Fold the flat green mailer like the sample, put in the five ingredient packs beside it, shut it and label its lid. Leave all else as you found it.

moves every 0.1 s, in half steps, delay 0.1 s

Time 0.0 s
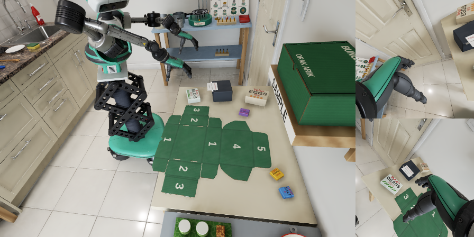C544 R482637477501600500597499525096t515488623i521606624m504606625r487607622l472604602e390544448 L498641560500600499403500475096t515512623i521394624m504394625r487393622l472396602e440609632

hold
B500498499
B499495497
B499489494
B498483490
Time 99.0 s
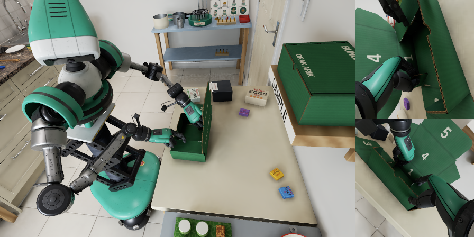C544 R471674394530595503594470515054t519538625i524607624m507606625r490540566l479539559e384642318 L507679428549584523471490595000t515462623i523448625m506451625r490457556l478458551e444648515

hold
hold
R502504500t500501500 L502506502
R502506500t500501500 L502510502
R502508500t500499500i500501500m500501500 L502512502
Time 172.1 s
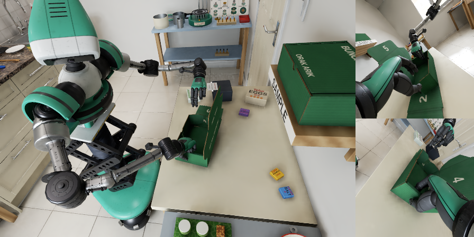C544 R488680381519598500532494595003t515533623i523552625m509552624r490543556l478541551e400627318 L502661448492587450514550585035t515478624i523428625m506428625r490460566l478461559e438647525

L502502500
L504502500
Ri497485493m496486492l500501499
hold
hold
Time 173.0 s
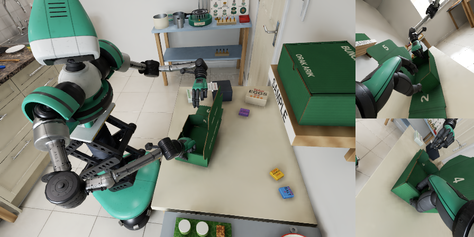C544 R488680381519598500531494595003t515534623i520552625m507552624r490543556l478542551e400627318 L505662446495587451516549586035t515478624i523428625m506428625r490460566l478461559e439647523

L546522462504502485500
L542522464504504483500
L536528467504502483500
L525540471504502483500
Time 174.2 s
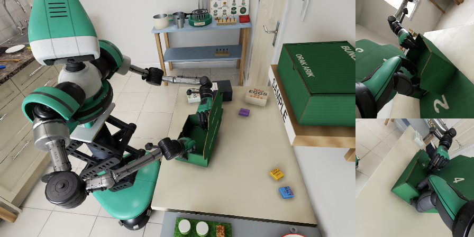C544 R488680381518598500531494595003t515534623i520552625m507552624r490543556l478542551e400627318 L513678421521586453542536583035t515478624i523428625m506428625r490460566l478461559e445651505

L515504456497514478500
L520504463498512480500
L519502473500510482500
L512502486
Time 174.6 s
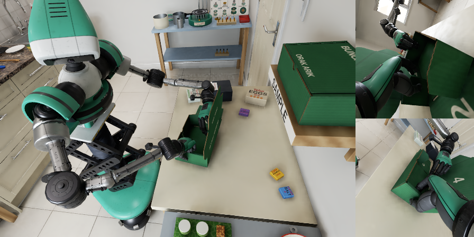C544 R488680381518598500531494595003t515534623i520552625m507552624r490543556l478542551e400627318 L517678413529581449554529579035t515478624i523428625m506428625r490460566l478461559e448650497

L504500498
L491498511501496508500
L481494523500492518500t499500500
L481488539503488526500
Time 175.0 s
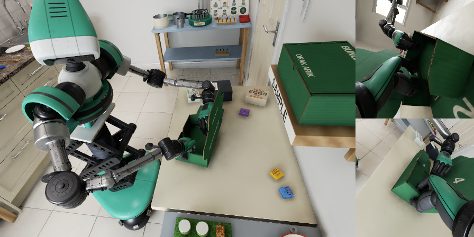C544 R488680381518598500531494595003t515534623i520552625m507552624r490543556l478542551e400627318 L515678415526583450551532580035t515478624i523428625m506428625r490460566l478461559e447650499

L487484554504484530500e494496545
Rt503531486m498485492 L502480562504484532500
L512480565502486530500
L520478560500490528500
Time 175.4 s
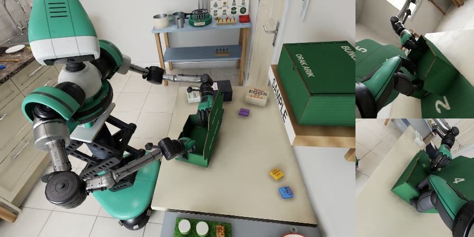C544 R488680381518598500531494595003t514534623i520552625m506552624r490543556l478542551e400627318 L514674426514588454536538585035t515478624i523428625m506428625r490460566l478461559e447649506

L515480555497490527500
L494482545497492525500
L470488534497494523500
L457492524495496521500
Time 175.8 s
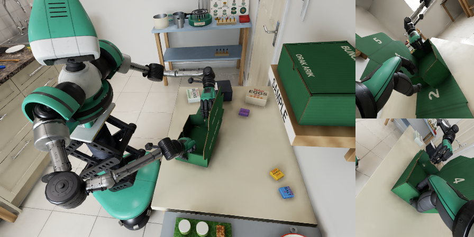C544 R488680381518598500531494595003t514534623i520552625m506552624r490543556l478542551e400627318 L512670438499588453521546586035t515478624i523428625m506428625r490460566l478461559e446648512

L458496517496498517500
L469496512498498512500
L483498506499500508500
hold
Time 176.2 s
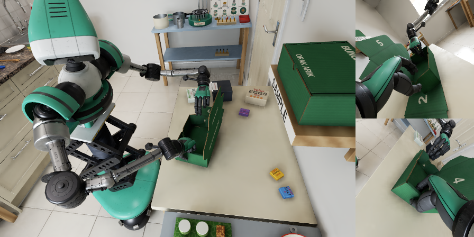C544 R488680381518598500531494595003t514534623i520552625m506552624r490543556l478542551e400627318 L505669441492587451515550585035t515478624i523428625m506428625r490460566l478461559e441650517

hold
hold
R500512498 L502508482500504500500
L501514464500508500500
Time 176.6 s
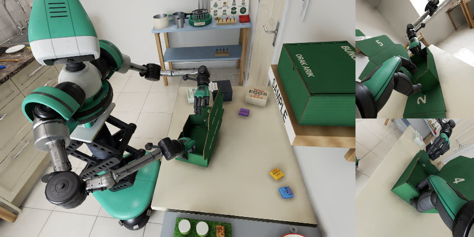C544 R488680381518598500531494595003t514534623i520552625m506552624r490543556l478542551e400627318 L505669440491587451516550585035t515478624i523428625m506428625r490460566l478461559e441650517

L500512456500510500500
L496504454500512500500
L490500455500514500500t501500500
L483502458500514500500e513494476
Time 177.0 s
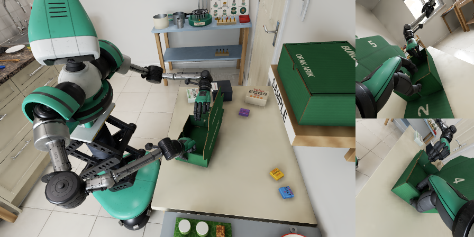C544 R488680381519598500531494595003t514534623i520552625m506552624r490543556l478542551e400627318 L503671430486587452524550583035t515478624i523428625m506428625r490460566l478461559e445650508

L477502465500512500500
L470502470500510500500
L465502474500508500500t500499500
L461502479
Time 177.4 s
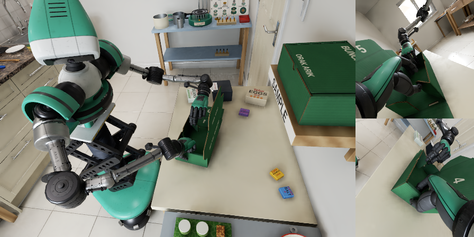C544 R488680381519598500531494595003t514534623i520552625m506552624r490543556l478542551e400627318 L497671423483587453531550581036t515479624i523428625m506428625r490460566l478461559e446650506

L466502486
L475500493
L488500498
Lt501498500
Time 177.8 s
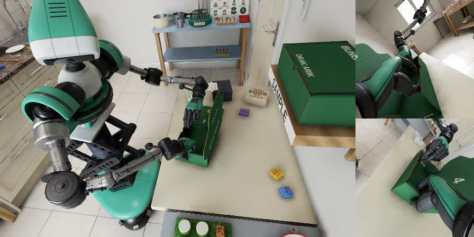C544 R488680381519598500531494595003t514534623i520552625m506552624r490543556l478542551e400627318 L491671421483587453531550581036t515479625i523428625m506428625r490460566l478461559e443653508

hold
Rt502531486m499486492 L504500500
L525488505
L548474516
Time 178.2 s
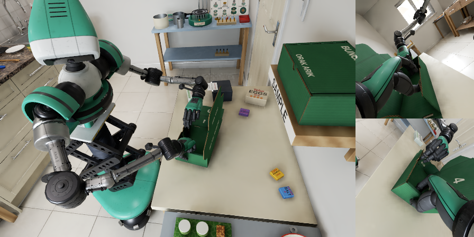C544 R488680381519598500531494595003t514534623i520552625m506552624r490543556l478542551e400627318 L493670422483587453531550581035t515478625i523428625m506428625r490460566l478461559e444652507

L554460529
L546454543498496500500
L537464570496484500500t500501500
L532480593494472501500t500501500
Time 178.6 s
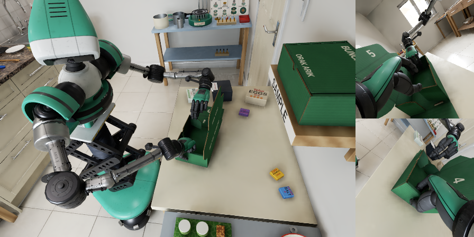C544 R488680381519598500531494595003t514534623i520552625m506552624r490543556l478542551e400627318 L503662431485586451527551582034t515478625i523428625m506428625r490460566l478461559e447647509

L529488605492466501500e460504580
L529488605490466501500
L529488605490466501500
L529490605492468501500
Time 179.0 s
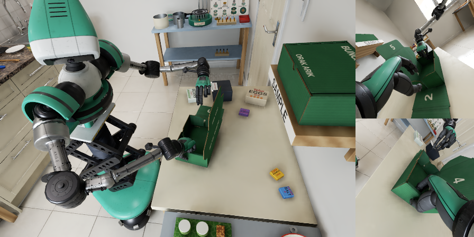C544 R488680381519598500531494595003t514534623i520552625m506552624r490543556l478542551e400627318 L510659454498582443506557582035t515478625i523428625m506428625r490460566l478461559e438648525

L527494603492468501500
L526502597490470501500
L525524584488476500500
L522552566484484498500e480514504
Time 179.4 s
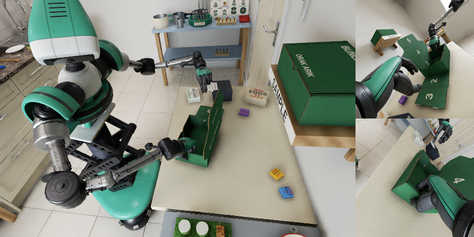C544 R488680381519598500531494595003t514534623i520552625m506552624r490543556l478542551e400627318 L515658473509578439490562578035t515478625i523428625m506428625r490460566l478461559e431648532

L518580548480492499500
R500512498502500502500 L514590534479498497500
R499512494508500499500 L508562517488500498500
R497512490514500496500 L504522503
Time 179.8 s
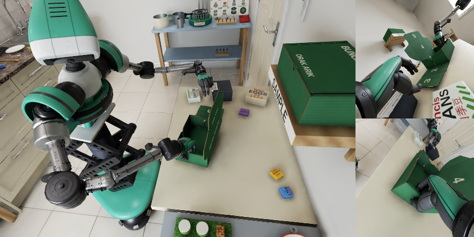C544 R488680381519598502531492595003t514534623i520552625m506552624r490543556l478542551e399627318 L518675483514568428487573567035t515478625i523428625m506428625r490460566l478461559e430653528

R495510489517500494500
R494510487519500494500
R494512487519500494500t502529487i499483492m499484491 L500500498500500500500
R494512487519500494500
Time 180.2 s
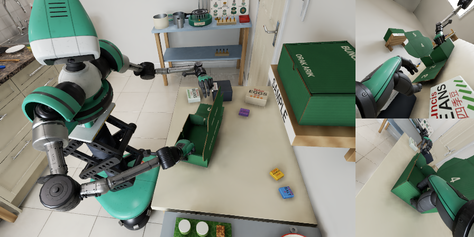C544 R487679380524596514531479593003t513535623i521553625m506553624r490543556l478542551e395629316 L519675483514568428487573567035t515478625i523428625m506428625r490460566l478461559e430653528

R494512487518500496500i498486494
R495512489516500496500t502530486i495493497m500485491
R495512493512500497500 L502500500
Rt503529487i496490495
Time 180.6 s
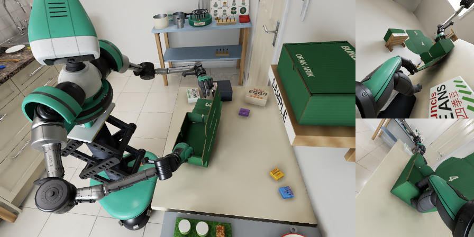C544 R486679378529592526530466589003t513535623i525554626m505554625r490543556l478542551e390632316 L518675482514568428487573567035t515478625i523428625m506428625r490460566l478461559e430653528

Ri496487494
hold
hold
R498512496508498499500
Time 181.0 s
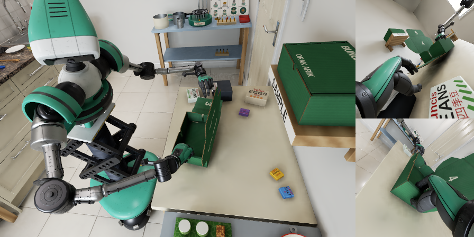C544 R486680378529592527530465589003t513535623i525553625m504554625r490543556l478542551e390632316 L519675483514568428487573567035t515478625i523428625m506428625r490460566l478461559e430653528

R497512492514498496500
R497512494512500497500
hold
Rt505528487
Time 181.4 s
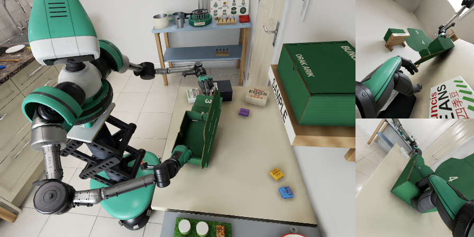C544 R486680377532589533528458586003t513535623i525553625m504554625r490543556l478542551e388634316 L519675482514568428487573567035t515478625i523428625m506428625r490460566l478461559e430653528

R500510500
L498502498498500500500
Ri495486494 L487502490488498498500
L475504479477496495500
L476504471479496497500
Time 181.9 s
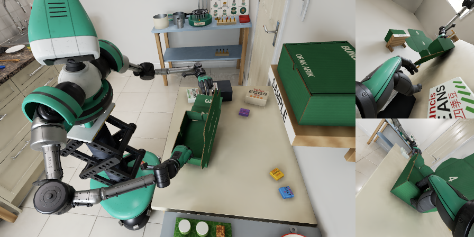C544 R486680377531589533528458586003t513535623i524553625m504554625r490543556l478542551e388634316 L517675481516564424487577562035t515478625i523428625m506428625r490460566l478461559e427656527

R500510500498500502500i497484492 L482500468488498498500
R500510504489502507500 L488496469
R501508508477504511500i495486493 L491492473500502500500
R501508512464504517500t504530487i492490496 L493486477500504500500
